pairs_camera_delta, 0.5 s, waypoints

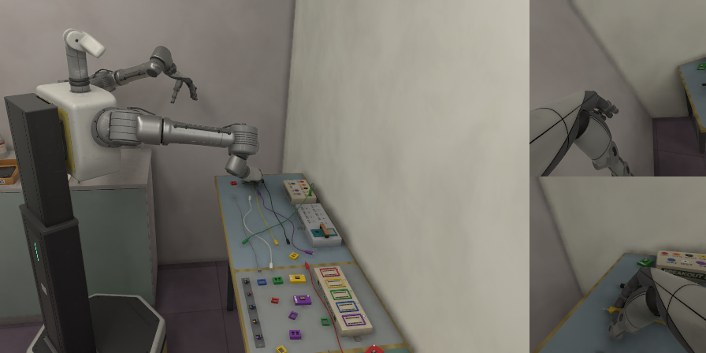R -72 26 2051, -23 46 86, 95 -8 30, 0, tips 18 39 122, 20 60 123, 7 47 77, -11 44 68. L -384 -369 2070, -6 90 42, -71 26 -66, 104, tips 9 10 133, 25 -112 135, 7 -113 135, -11 -113 131. Base. Camera 901, 5 -90 -42

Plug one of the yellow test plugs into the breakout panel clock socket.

R: position x=+2 y=-23 z=-11 grip=+1 thumb thumb_x=+1 thumb_y=+9 thumb_z=-3 index index_x=+2 index_y=-8 index_z=-4 middle middle_x=+0 middle_y=+0 middle_z=-6 ring ring_x=+0 ring_y=+1 ring_z=-6 | base forward=+0 left=+0 turn_left=+0.0
